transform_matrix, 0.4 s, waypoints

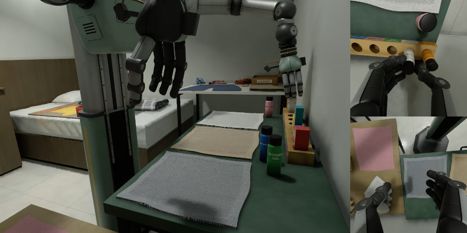R 420 -264 1071, -25 -7 -97, -26 97 0, 78, tips 0 -49 145, 23 47 147, 0 47 147, -23 47 147. L 508 444 964, 17 3 -98, -26 97 -2, 22, tips 0 20 145, 23 -13 145, 0 -20 148, -23 -13 146. Base. Camera 696 -539 1121, -61 75 -25, 78 62 -5
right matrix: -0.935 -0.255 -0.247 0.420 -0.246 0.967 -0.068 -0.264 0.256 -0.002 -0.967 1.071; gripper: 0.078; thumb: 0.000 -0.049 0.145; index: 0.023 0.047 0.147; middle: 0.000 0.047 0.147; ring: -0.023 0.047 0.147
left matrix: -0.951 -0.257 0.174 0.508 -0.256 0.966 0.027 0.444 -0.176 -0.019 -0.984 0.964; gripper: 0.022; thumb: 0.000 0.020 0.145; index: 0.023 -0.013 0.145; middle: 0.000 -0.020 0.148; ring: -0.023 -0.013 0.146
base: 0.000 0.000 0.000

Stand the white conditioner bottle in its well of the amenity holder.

right matrix: -0.935 -0.255 -0.247 0.420 -0.246 0.967 -0.067 -0.264 0.256 -0.002 -0.967 1.070; gripper: 0.079; thumb: 0.000 -0.050 0.145
left matrix: -0.950 -0.256 0.179 0.508 -0.256 0.966 0.028 0.444 -0.181 -0.019 -0.983 0.955; gripper: 0.007; thumb: 0.000 0.011 0.143; index: 0.023 -0.013 0.146; middle: 0.000 -0.010 0.145; ring: -0.023 -0.012 0.146
